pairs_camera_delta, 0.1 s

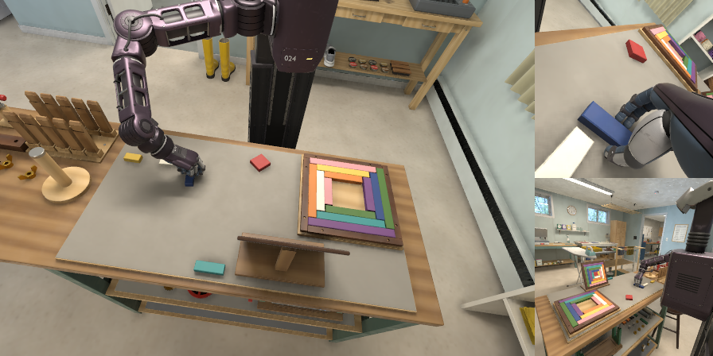R -233 -21 780, -9 58 81, 99 1 11, 31, tips 13 17 105, 20 61 106, 5 61 106, -8 34 55, -17 33 50. Base. Camera 665, 9 -58 -81

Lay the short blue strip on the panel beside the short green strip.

position x=+0 y=-1 z=+0 grip=-11 thumb thumb_x=+0 thumb_y=+5 thumb_z=+0 index index_x=+0 index_y=-7 index_z=+0 middle middle_x=+0 middle_y=-6 middle_z=+0 ring ring_x=+0 ring_y=+0 ring_z=-1 little little_x=+0 little_y=+0 little_z=+0
